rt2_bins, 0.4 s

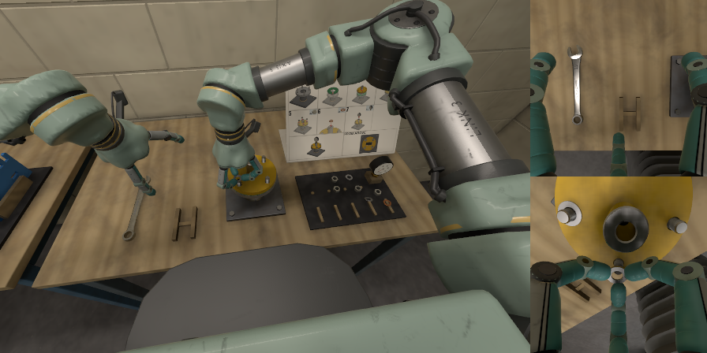R 439 14 957, 0 0 -100, -94 -34 0, 17, tips 0 -18 132, 14 8 132, -14 8 132. L 478 216 1030, 48 0 -88, 43 -87 23, 142, tips 0 82 147, 71 -41 147, -71 -41 147. Base. Head -8 52. Camera 101 -9 1392, 61 -9 -79, -14 -99 0

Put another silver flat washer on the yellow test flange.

0 128 128 120 128 128 128 251 128 128 128 128 128 128 128 128 128 128 128 128 128 128 128 1 128 128 128 128 128 128 128 128 128 128 128 128 128 128
